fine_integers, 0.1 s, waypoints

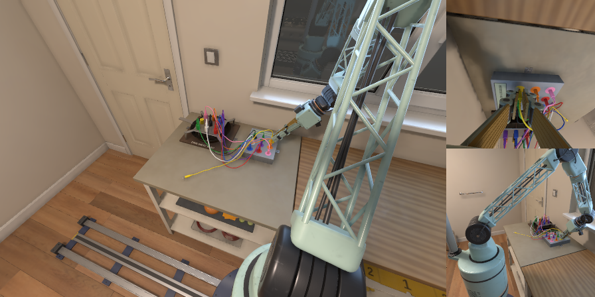R 538 -499 881, 39 43 -81, -59 79 13, 11. Base. Camera 48 166 1560, 60 -38 -71, -54 -84 0
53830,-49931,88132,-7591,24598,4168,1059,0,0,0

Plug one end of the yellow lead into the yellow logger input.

53826,-49889,86448,-7593,24595,4223,0,-39,-27,2
